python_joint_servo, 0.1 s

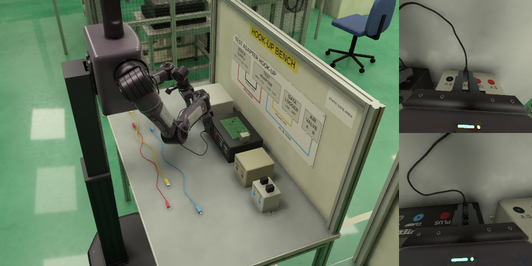R joints 25 -4 -49 68 -33 -78 81, 467 87 58, 21 0 -98, 0 100 0, 11. L joints -4 0 18 103 -67 -84 50, 433 266 95, 20 0 -98, 0 100 0, 11. Torso joints 923. Base. Camera -128 -1338 1237, 29 74 -61, 93 -36 0
right.servo_j([0.431, -0.072, -0.858, 1.187, -0.572, -1.353, 1.417])
right.gripper.move(0.011)
left.servo_j([-0.074, 0.008, 0.316, 1.799, -1.170, -1.471, 0.867])
left.gripper.move(0.011)
torso.move(0.923)
base.move(0.000, 0.000, 0.000)

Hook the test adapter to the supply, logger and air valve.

right.servo_j([0.429, -0.072, -0.859, 1.192, -0.573, -1.354, 1.418])
right.gripper.move(0.027)
left.servo_j([-0.074, 0.008, 0.315, 1.799, -1.169, -1.471, 0.867])
left.gripper.move(0.000)
